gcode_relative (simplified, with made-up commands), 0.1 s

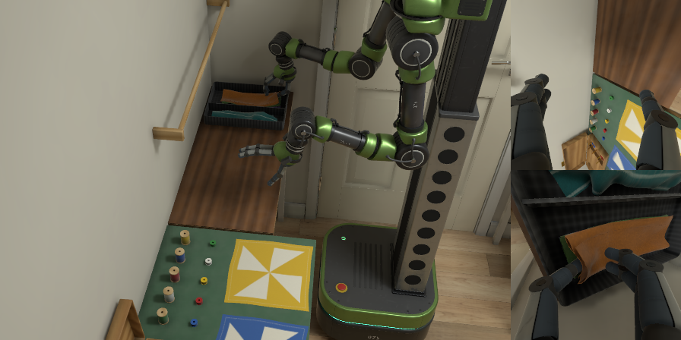R 506 -371 55, 41 0 -91, 91 1 41, 26, tips 0 -22 145, 12 21 146, -12 21 146. L 484 259 212, 79 0 -61, -61 0 -79, 126, tips 0 75 145, 12 -74 147, -12 -74 146. Base. Camera 297 1669 1506, 10 -73 -68, -99 -14 0

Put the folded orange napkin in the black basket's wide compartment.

T1 G91 G1 X-1.2 Y-0.5 Z1.4 A0.0 B0.0 C0.0 S26.2
